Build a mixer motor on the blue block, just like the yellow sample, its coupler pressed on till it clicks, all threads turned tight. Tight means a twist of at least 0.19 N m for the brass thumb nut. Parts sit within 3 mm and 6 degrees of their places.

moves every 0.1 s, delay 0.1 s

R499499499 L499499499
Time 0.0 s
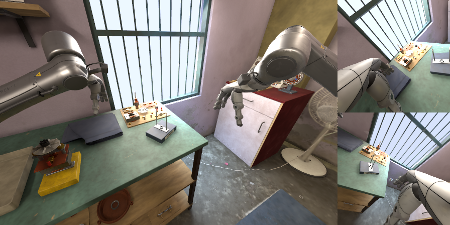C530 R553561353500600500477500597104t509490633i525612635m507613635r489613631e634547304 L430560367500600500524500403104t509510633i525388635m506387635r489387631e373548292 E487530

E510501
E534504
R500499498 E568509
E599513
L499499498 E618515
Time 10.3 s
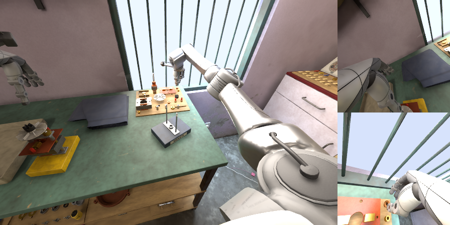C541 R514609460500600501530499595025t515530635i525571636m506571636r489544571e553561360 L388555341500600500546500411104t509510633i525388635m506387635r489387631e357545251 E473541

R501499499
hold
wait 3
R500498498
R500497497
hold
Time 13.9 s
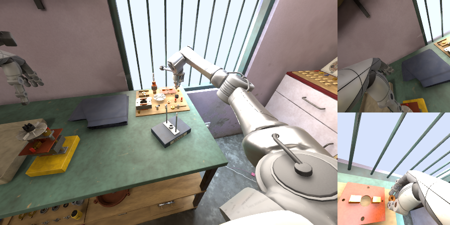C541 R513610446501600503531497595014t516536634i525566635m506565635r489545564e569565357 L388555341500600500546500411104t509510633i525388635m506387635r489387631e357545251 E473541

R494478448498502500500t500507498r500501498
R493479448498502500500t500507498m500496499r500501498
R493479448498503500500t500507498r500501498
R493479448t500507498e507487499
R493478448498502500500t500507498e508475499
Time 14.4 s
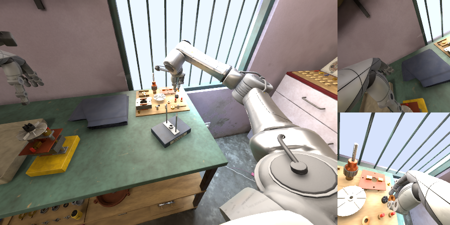C541 R510600422500600503535497594014t516536634i526566635m507565636r489546561e578563355 L388555341500600500546500411104t509510633i525388635m506387635r489387631e356545251 E473541

R493479448498502500500t500507498e506466500
R493478448498503500500t500507498e502462500 Le501502502
R494479448498503499500t500507498e497461500
R493477449498502499500t500507498e496459499
R493479448498502500500t500507498e494460498
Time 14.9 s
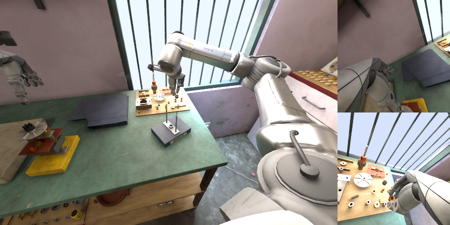C541 R506589392500600503539497592014t516536634i526566635m507565636r489546560e582541353 L388555341500600500546500411104t509510633i525388635m506387635r489387631e357545251 E473541

R494478448499503500500t500507498e490462498
R493478448t500507498e486461497
R493479451498502499500t500507498e484463497
R494481455498502499500t500507498e483466496
R495487463498502500500t500507498e485471496
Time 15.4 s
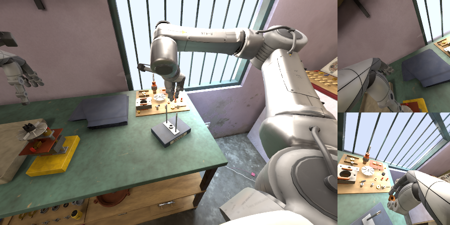C541 R503579368500600503543497590014t516536634i526566635m507565636r489546560e578525352 L388555341500600500546500411104t509510633i525388635m506387635r489387631e357545251 E473541

R497496474t500507498e487479496
R498503485499501500500t500507498e491487498
R499508494t500507498e494494500
R500507498t500507498e496497500
R501504499t500507498e498496499
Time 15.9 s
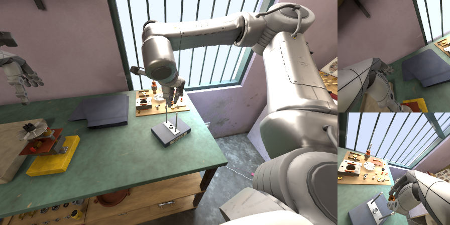C541 R502579357500600502545498589014t516536634i526566635m507565636r489546560e573515350 L388556342500600500546500411104t509510633i525388635m506387635r489387631e357545251 E473541

Rt500507498e499497499
R500499499t500507498
Rt500507498
Rt500507498
Rt500507498
Rt500507498i499495498
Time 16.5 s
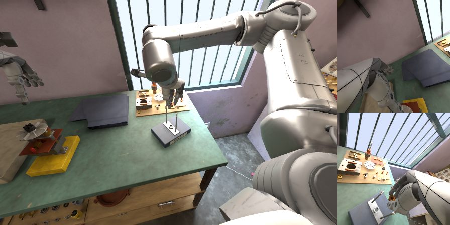C541 R502580357500600502545498589014t516536634i526566635m507565636r489546560e573513350 L388556341500600500546500411104t509510633i525388635m506387635r489387631e357545251 E473541

Rt500507498
Rt500507498i499496499
Rt500508498
Rt500508498
R501500499t500507498
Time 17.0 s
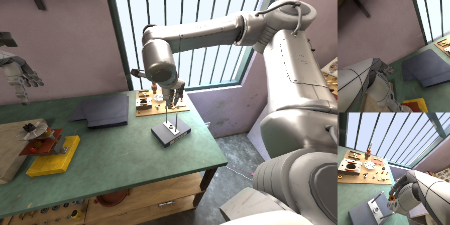C541 R502580357500600502545498589014t516536634i526566635m507565636r489546560e573513350 L388555341500600500546500411104t509510633i525388635m506387635r489387631e357545251 E473541

Rt500507498
Rt500507498
Rt500507498
R500500499t500507498
R501505499t500507498e496497499
R501513498500500499500t500507498e494495500
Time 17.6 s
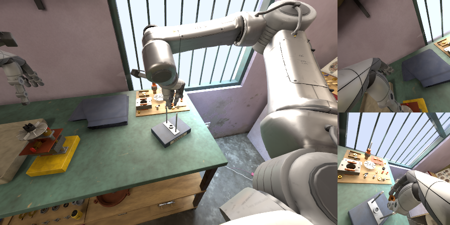C541 R502581357501600502545498589014t516536634i526566635m507565636r489546560e572513350 L388555341500600500546500411104t509510633i525388635m506387635r489387631e357545251 E473541

R501525497t500507498e491504504
R500535498499500500500t500507498e490513508
R501537500497500502500t500507498e496519508
R501533501495500503500t500507498
R502529501493500504500t500507498
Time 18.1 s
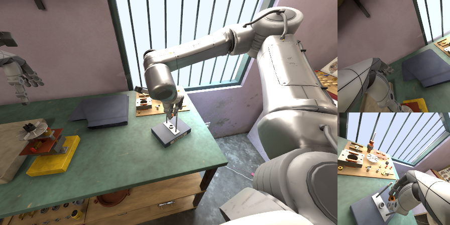C541 R502596357500600498545501589014t516536634i526566635m507565636r489546560e570517352 L388556342500600500546500411104t509510633i525388635m506387635r489387631e357545251 E473541

R502525501492500505500t500507498
R502519500494500504500t500507498
R501513499t500507498
R500507499t500507498
R500502499500500500500t500507498
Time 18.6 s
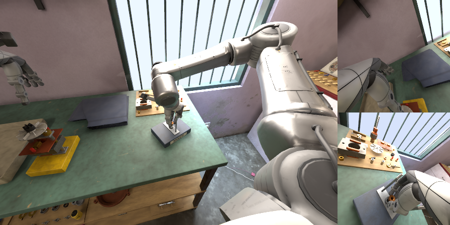C541 R502607357495599489544512589014t516536634i526566635m507565636r489546560e573525353 L388555341500600500546500411104t509510633i525388635m506387635r489387631e356545251 E473541

R500500499t500507498
Rt500507498
Rt500507498
Rt500507498
Rt500507498
Rt500507498
Rt500507498
R501500499t500507498
R501501499t500507498
R501501499t500507498
R500501499t500507498
